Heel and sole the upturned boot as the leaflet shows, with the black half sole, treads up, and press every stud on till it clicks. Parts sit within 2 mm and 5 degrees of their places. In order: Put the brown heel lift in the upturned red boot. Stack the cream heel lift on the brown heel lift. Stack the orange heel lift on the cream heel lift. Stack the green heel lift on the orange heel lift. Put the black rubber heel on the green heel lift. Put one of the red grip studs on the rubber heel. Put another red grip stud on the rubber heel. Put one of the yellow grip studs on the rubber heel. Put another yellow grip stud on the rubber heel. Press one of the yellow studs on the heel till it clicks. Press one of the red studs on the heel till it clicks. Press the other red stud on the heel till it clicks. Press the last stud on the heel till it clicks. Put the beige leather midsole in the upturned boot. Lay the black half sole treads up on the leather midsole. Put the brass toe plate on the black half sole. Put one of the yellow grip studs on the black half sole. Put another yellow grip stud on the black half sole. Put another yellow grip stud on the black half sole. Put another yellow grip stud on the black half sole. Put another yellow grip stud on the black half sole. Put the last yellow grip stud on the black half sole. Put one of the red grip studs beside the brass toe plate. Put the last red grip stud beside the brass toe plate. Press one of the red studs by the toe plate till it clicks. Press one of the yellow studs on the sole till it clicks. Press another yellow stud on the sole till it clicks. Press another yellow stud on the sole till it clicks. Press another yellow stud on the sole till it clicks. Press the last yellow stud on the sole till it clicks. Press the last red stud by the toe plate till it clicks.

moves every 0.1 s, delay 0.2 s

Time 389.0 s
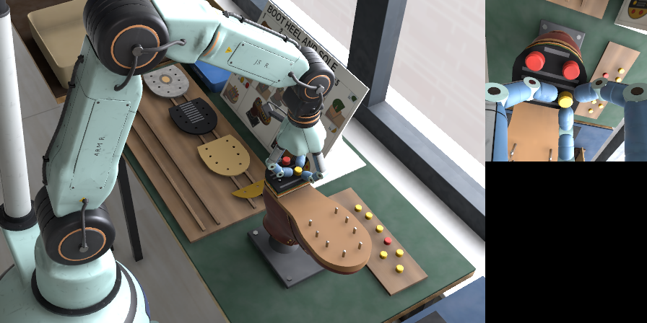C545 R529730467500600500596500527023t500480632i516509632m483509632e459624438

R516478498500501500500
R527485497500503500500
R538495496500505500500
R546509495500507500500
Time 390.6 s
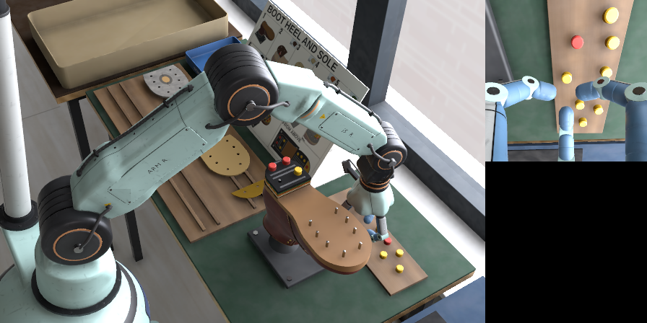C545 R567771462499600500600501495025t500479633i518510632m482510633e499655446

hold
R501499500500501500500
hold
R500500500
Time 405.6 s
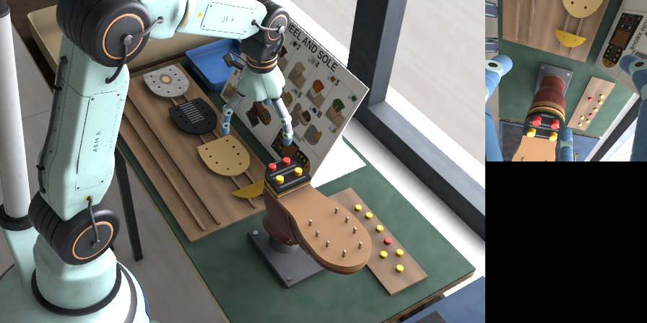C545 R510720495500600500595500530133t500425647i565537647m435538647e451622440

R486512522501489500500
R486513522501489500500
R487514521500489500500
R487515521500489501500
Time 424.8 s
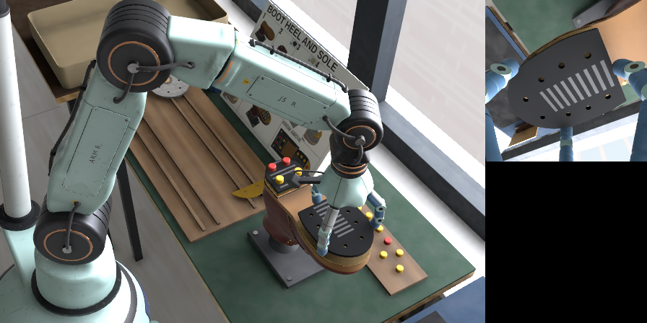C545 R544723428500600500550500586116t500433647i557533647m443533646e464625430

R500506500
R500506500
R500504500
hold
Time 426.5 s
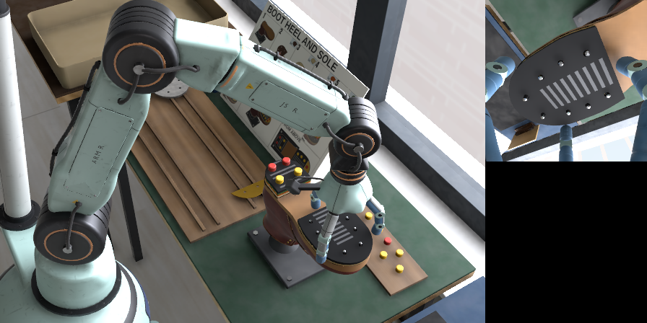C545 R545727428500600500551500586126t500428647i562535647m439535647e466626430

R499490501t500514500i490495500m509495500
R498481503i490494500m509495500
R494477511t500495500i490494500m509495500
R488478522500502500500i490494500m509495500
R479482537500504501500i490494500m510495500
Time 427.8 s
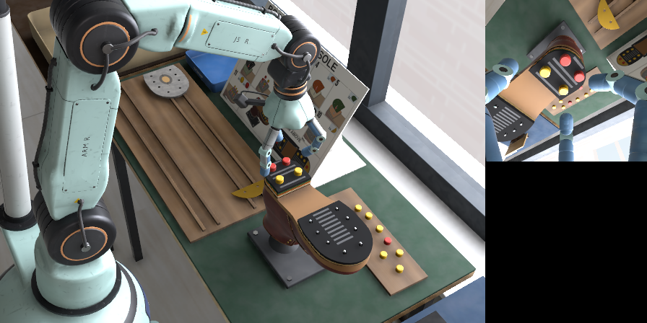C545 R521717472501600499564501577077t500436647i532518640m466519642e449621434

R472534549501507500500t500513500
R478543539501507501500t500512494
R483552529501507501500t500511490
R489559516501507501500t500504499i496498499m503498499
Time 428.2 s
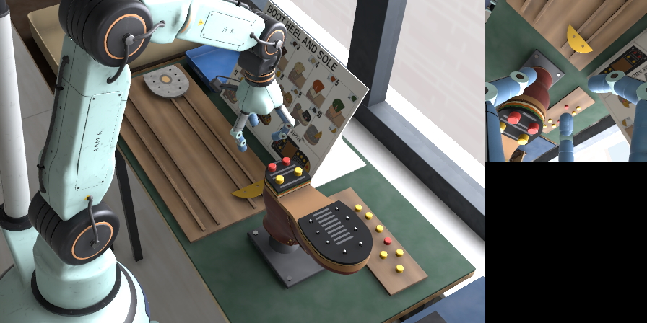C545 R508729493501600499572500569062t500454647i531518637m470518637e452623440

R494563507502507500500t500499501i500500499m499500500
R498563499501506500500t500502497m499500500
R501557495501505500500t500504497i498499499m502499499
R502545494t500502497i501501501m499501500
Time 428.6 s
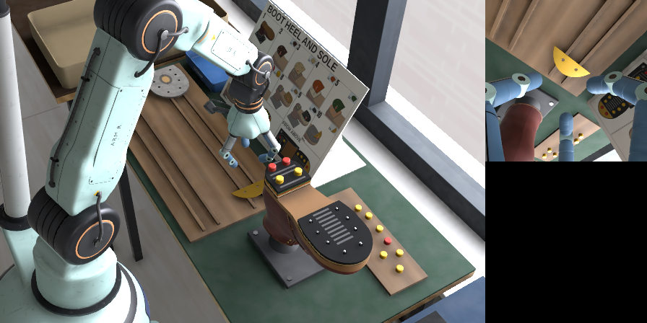C545 R504754499500600499579501561056t500461643i529517636m470517637e461629452

R501530496t500500499
R500515498t500500498
R500505499i501500500
hold
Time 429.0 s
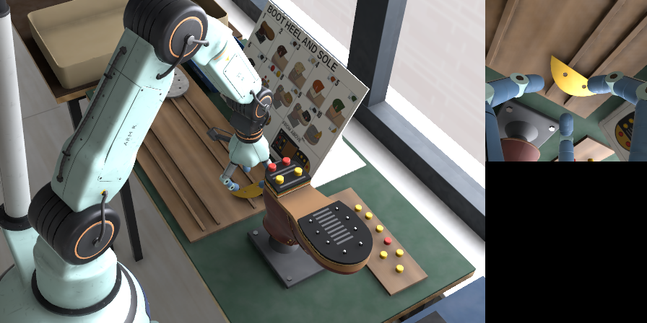C545 R505771497500600500581501558055t500464639i530518637m470518637e470637460

Rt500500499
R500502500500501500500
R500512499500503500500
R499522498500504500500
R499525498
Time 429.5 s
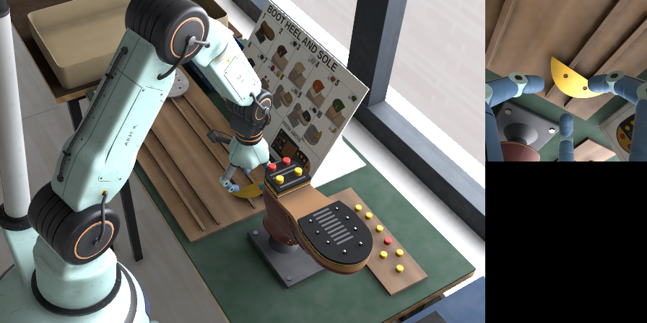C545 R505772497500600500581500558055t500464637i531518637m469518637e471637461

R500521499
R500512500
hold
hold
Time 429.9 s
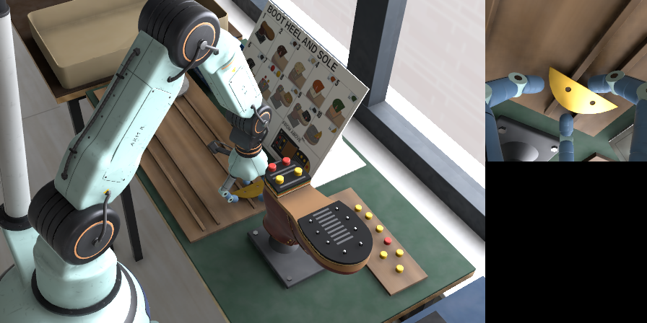C545 R505781497500600500583500555055t500464637i531518637m469518637e475643465

Rt500502499i496498496m505497496
Rt500505496
Ri496498497
Ri496498499m503498499
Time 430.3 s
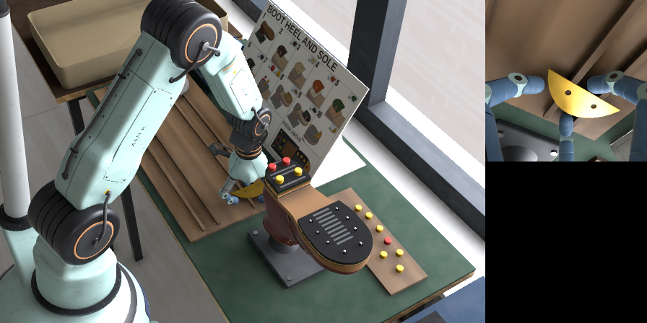C545 R505782497500600500583500555052t500465636i529516635m471517635e476643465

R500500500m505497499
Rt500501500i499500499m501500499
Rt500498502i498499499m501500499
Rt500500501i495498497m504498498
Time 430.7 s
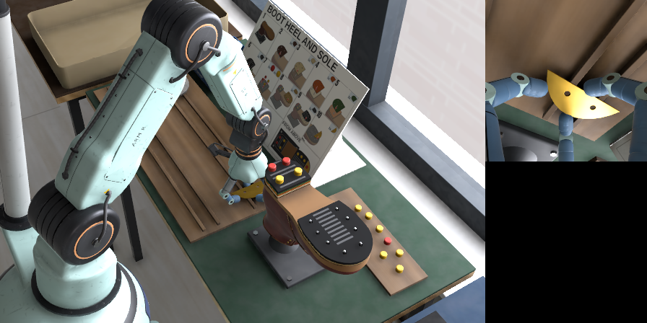C545 R505782497500600500583500555044t500469632i526515633m475514633e476643466

Rt500502500i492496496m507496497
Rt500505499i491495496m509496496
hold
Rm507498497
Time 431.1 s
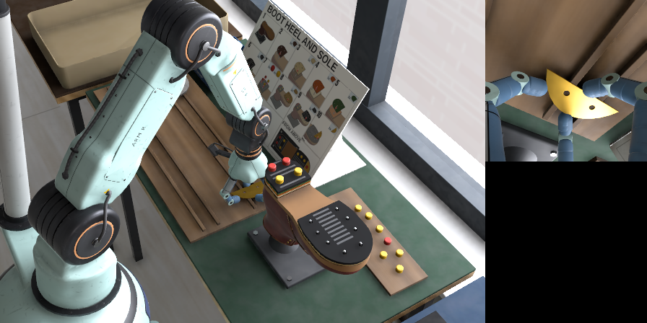C545 R505782497500600500583500555042t500469634i525514632m475513632e476643465

Rt500501500i496500500m503500500
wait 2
R500492500
R500480500
R499464501t500503497i494497498m506498498
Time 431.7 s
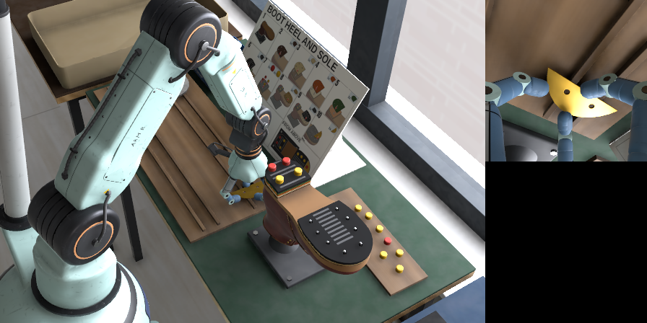C545 R505782497500600500583500555039t500470634i524512631m477512631e475643465

R499450502t500504497i493497498m507497498
R500442501
R502439499t500503499
R503438495
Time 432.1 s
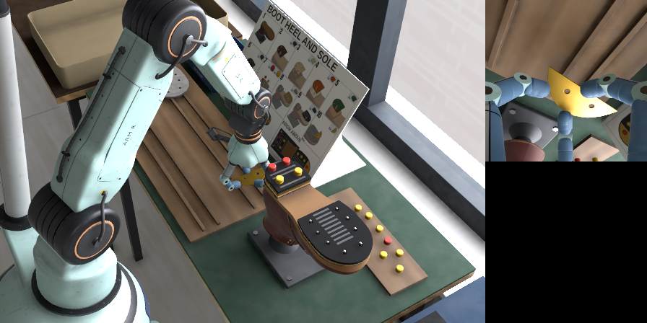C545 R504767497500600500583500555038t500472632i523512632m477512632e468635458

R506439490
R511441482
R515447473
R520457463
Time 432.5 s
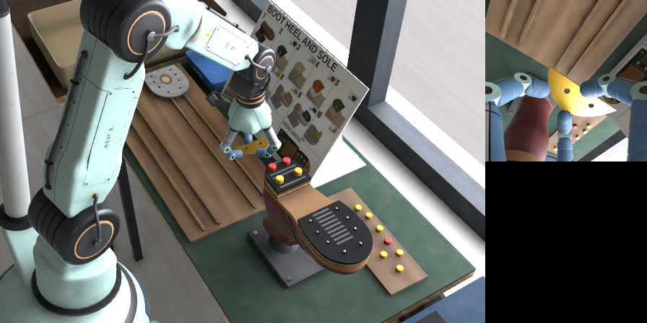C545 R505744496500600500583499555037t500472633i523512633m477511632e456625445

R525468455499499500500
R528478449
R529486446
R530493444
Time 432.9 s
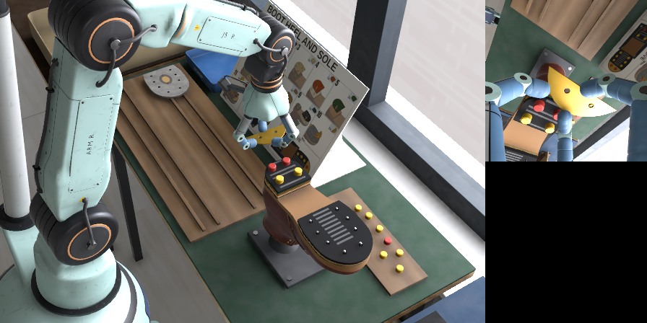C545 R514721480500600501583499556037t500472633i523512633m477511632e449621435

R531498443
R531502442
R531505442
R531507443
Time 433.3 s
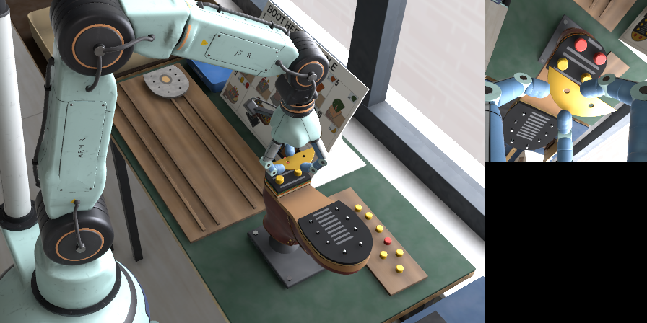C545 R526717456500600501583500556037t500472633i523512633m477511632e449621432

R530509443
R528511446
R526513452
R520513463
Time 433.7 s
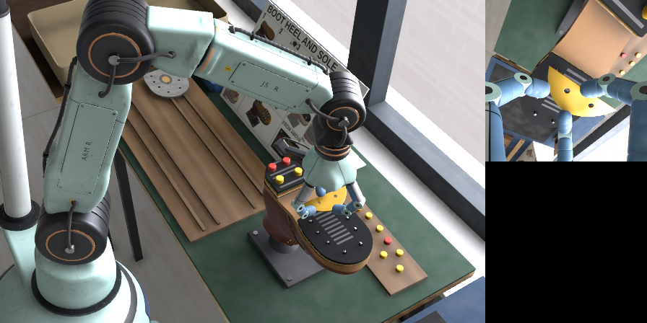C545 R539719432499600501583500556037t500472633i523512633m477511632e459623430

R513512475
R506507488
hold
R500500499499500499500
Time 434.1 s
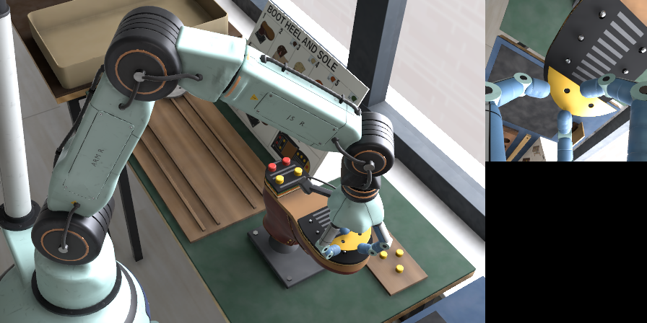C545 R548724416500600501583500556037t500472633i523512633m477511632e468627426

hold
hold
R501502500500497500500
R502504500500495501500
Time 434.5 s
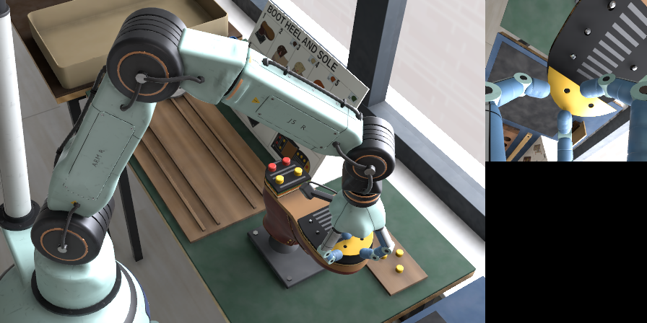C545 R548725415500600500583500556037t500472633i523512633m477511632e469627426

R501505500
R500505500
R500505500
R500505500
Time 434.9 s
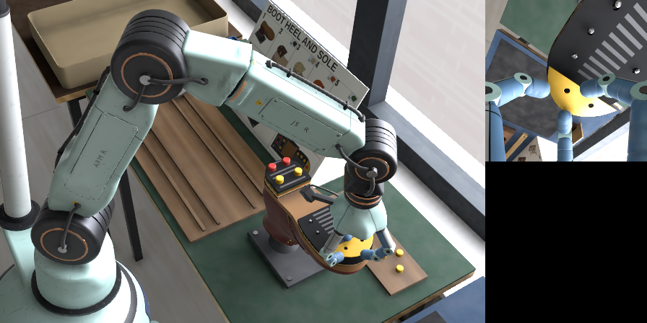C545 R548726415500600500580500560037t500472633i523512633m477511632e470628426

R500504500
hold
hold
hold
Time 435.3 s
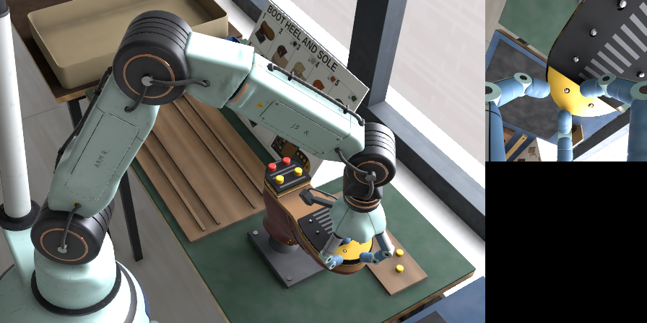C545 R548728415499600500580500560037t500472633i523512633m477511632e471628426

Ri494498498m506499499
Rt500499500i498501500m501502500
Rt500496502i504504502m496505502
Rt500495502i506505502m494506502
Rt500495501i507506502m493507502
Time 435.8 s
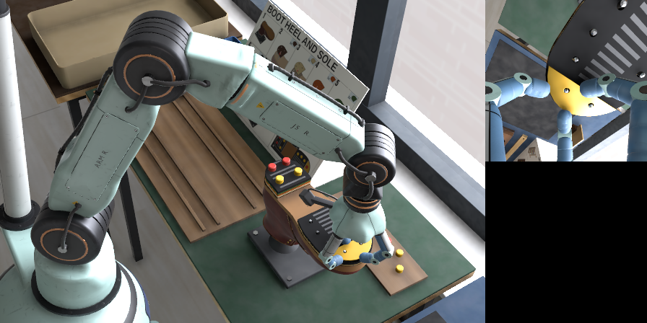C545 R548728415500600500580500560038t500471633i523512633m477511633e471628426

Rt500497501i504503501m495503501
Rt500499500m498501500
R500501500i502501500
R500497501t500513498i491495498m511494498
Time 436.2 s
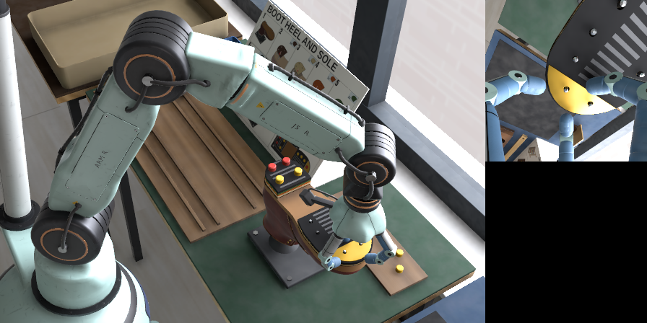C545 R548728415500600500580500559052t500466635i529517635m470517635e471628426

R501489501i490494498
R507483505500502500500
R516482512500504500500i495497499m505497499
R527487522500509500500
R539493531500515500500
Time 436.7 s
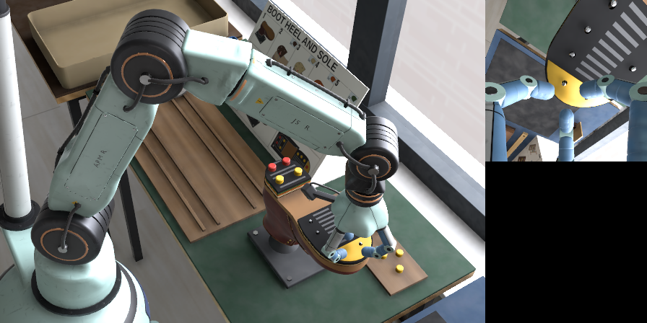C545 R550724416500600500581500559030t500478633i521512633m480512633e470628426

R545501535500519500500
R547509536500521500500
R543518533501520499500
R537527529501519499500
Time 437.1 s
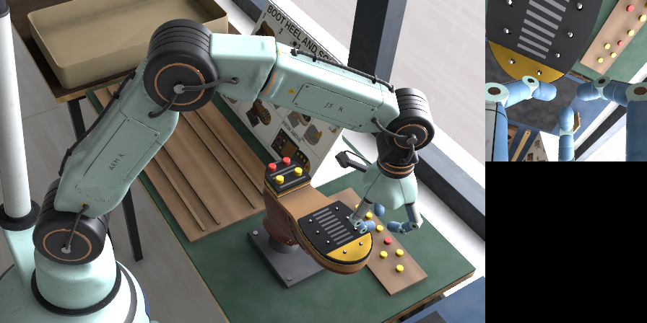C545 R565721428499600499591501541027t500479633i519511633m482511633e481635429

R529537523501520499500
R522548517500520499500
R515555511500521499500
R508559507501521499500
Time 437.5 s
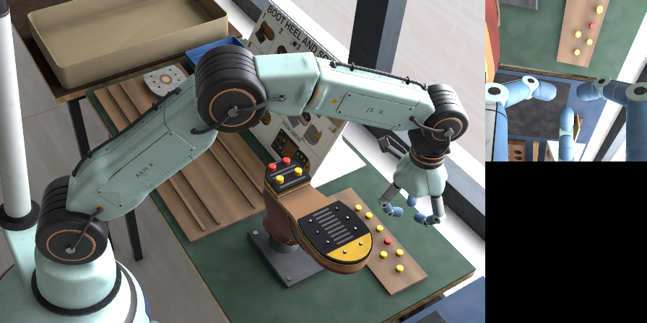C545 R581732440499600500599501512026t500479633i519511633m482511633e497649434

R504559503501520499500
R502556500500518499500
R500548499500514499500
R499536500500508499500
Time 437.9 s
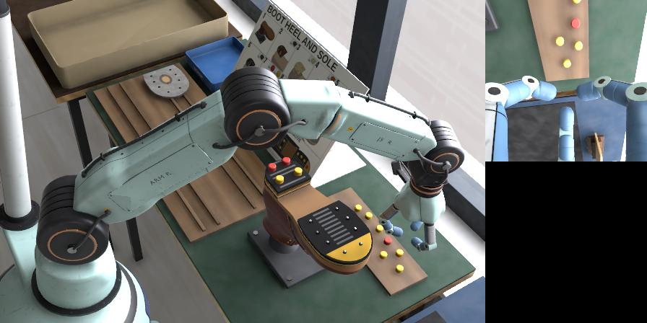C545 R586756444499600500598501481026t500479633i519511633m482511633e506661436

R499522500
R500509500
hold
hold
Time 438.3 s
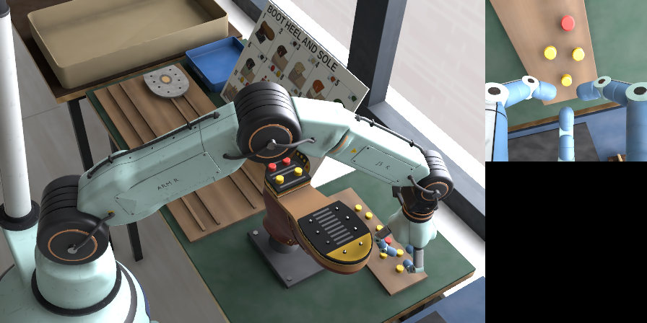C545 R586772444500600500595500468026t500479633i519511633m482511633e509668437

R500512500501501500500
R501524499
R501526499
R500521500
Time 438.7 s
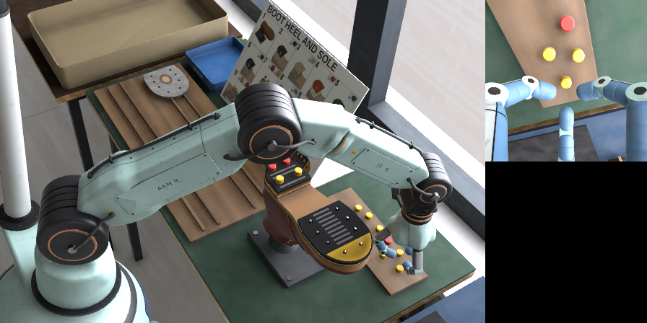C545 R585775444500600500595500468026t500479633i519511633m482511633e510669437

R500513500
hold
R500502500
Rt500504500i496498500m504498500
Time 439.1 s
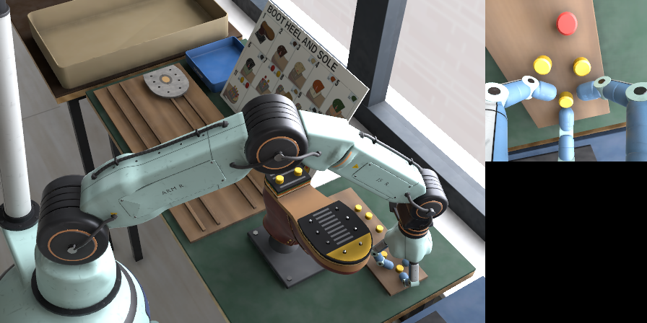C545 R586783444500600500594500467026t500479632i519511632m482510632e513674437

hold
hold
Rt500503501i496498501m504498501
Rt500503501i496498501m503498501
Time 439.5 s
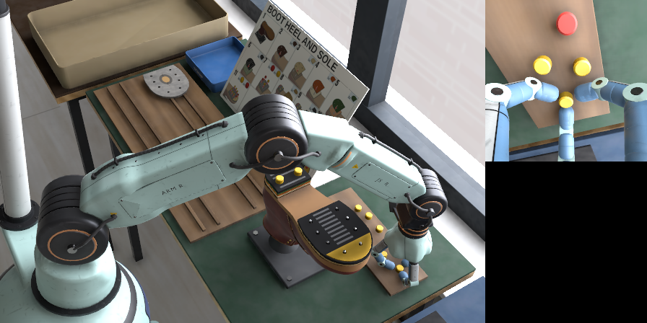C545 R586783444500600500594500467019t500482632i516509632m485509632e513674437

Rt500503501m503498501
Rt500504500i498499500m504497500
Rt500501499i497498498m503498498
Rt500503497i494496495m506496495
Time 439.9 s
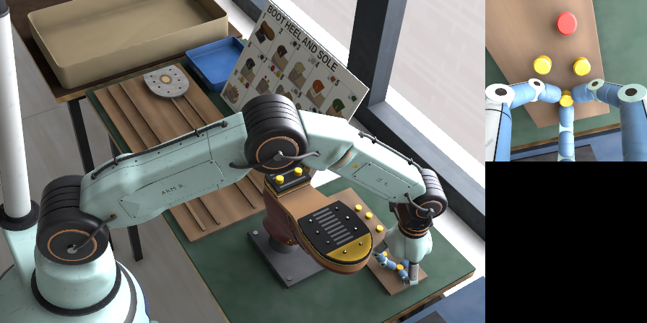C545 R586783444500600500594500467013t500485633i513508633m488507633e513674437

Rt500505495i491495493m508495493
Rt500505496
Rt500505497i492496495m507496495
hold
hold
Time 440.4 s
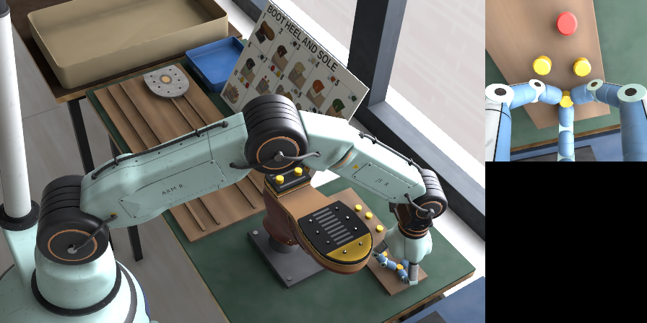C545 R586784444500600500594500467011t500486631i512507631m489506631e513674437

R500491500
R501479500
R503464501
R503452502
R500443503
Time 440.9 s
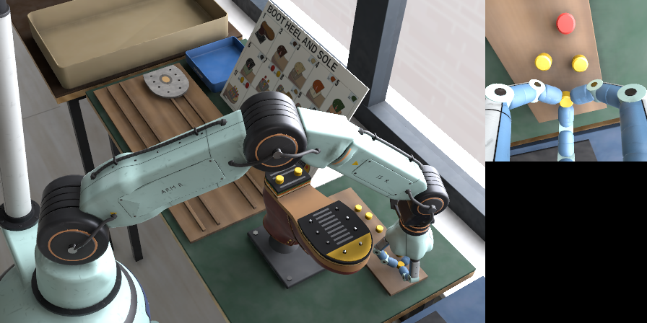C545 R586780444500600500595500467011t500486631i512507631m489506631e512672437

R496439503
R488440502500501500500
R480442500
R471445498
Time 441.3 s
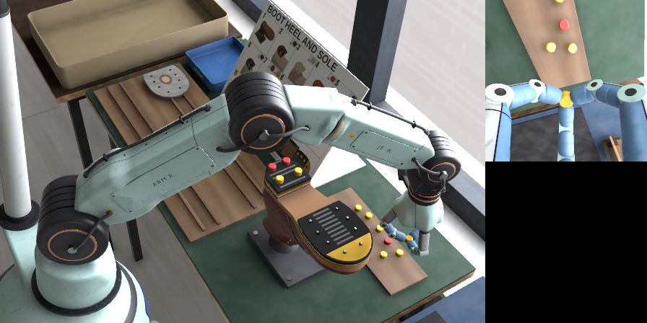C545 R586756445500600501594500467011t500486631i512507631m489506631e505660436

R462451497
R453460496500501501500
R448470495
R447482494
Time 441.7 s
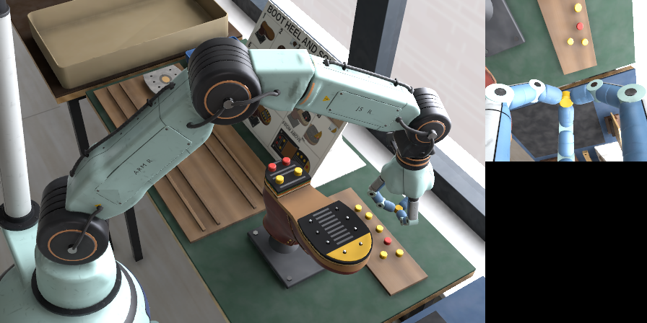C545 R574733444501600501594499466011t500486631i512507631m489506631e491643435

R449491494
R462501495
R476507497
R489507499
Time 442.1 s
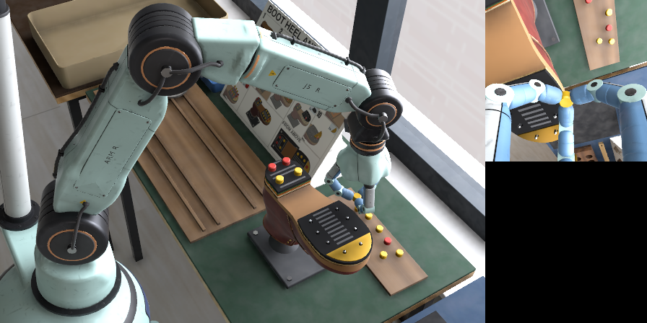C545 R552723442501600501594499466011t500486631i512507631m489506631e470629433

hold
hold
Ri493495496m507497496
hold
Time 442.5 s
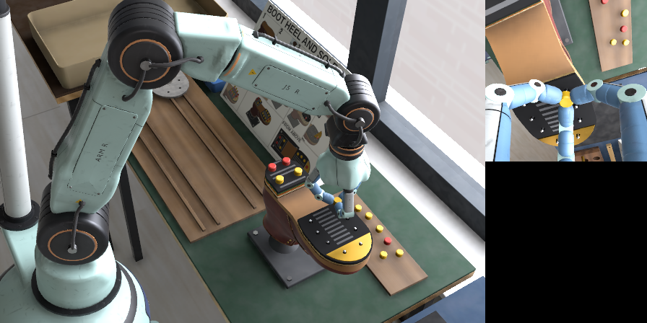C545 R545725442500600501594500466011t500486631i512507631m489506631e466626433

R500502499
R500504499499500501500
R500506500
R500507500
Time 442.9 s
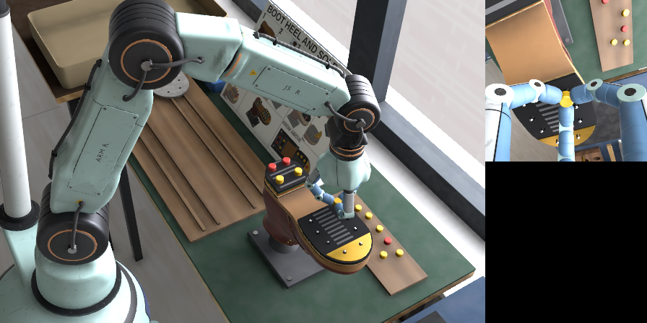C545 R545726441500600500594500466011t500486631i512506632m489506631e466626433

R500507500
R500506500
hold
hold
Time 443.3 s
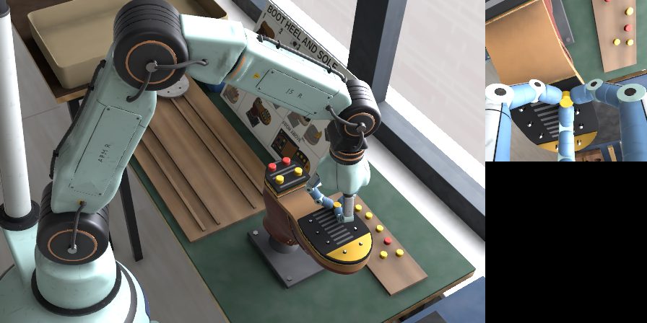C545 R545728441499600500594501466011t500486631i512506632m489507631e468627433

hold
Rt500503498i494497496m506497496
Rt500501499i498499499m502499499
Rt500499500i501500500m499500500
Rt500497500i503501500m497502500
Rt500495500i504502500m496502500
Rm497502500
Rt500498500i503502500m497502500
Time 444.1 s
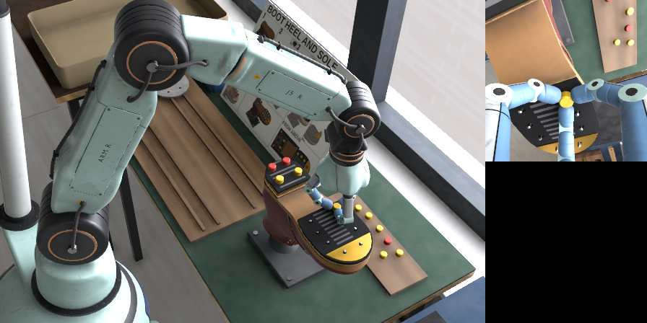C545 R545729441499600500594501466014t500485631i513507632m487507632e468627433

hold
R500499500t500499500m498501500
R501491500t500499501i501501501m498501501
R502483501i501501501
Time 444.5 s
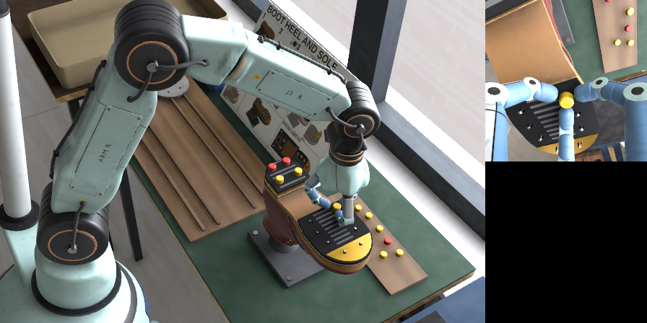C545 R545729441499600500594501466022t500481631i517509632m484510631e468627433

R507482506500499499500t500499501
R514488513500497500500
R525499523500491500500
R535510530500486500500
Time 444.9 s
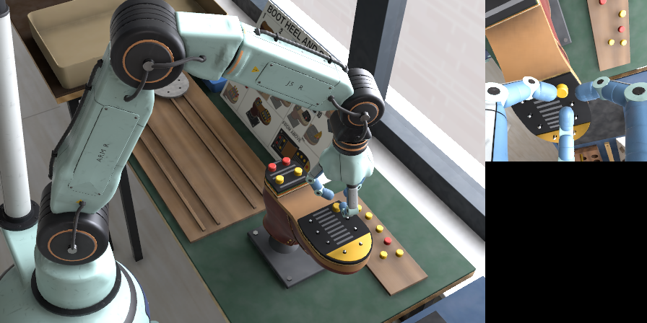C545 R547723443500600500594500467025t500480632i518510632m482510632e467627433

R539523534500482500500
R539533534500479500500
R536542532500478499500
R533547528501478499500
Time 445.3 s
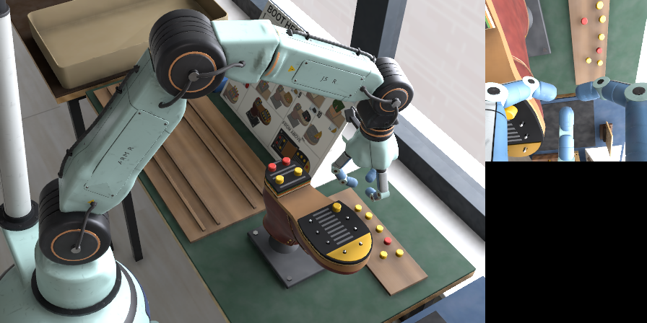C545 R562729456499600499599501488025t500479632i518510633m482510632e480635438

R527552524501478499500
R522556519501479499500
R516557513500481499500
R511553509500483499500
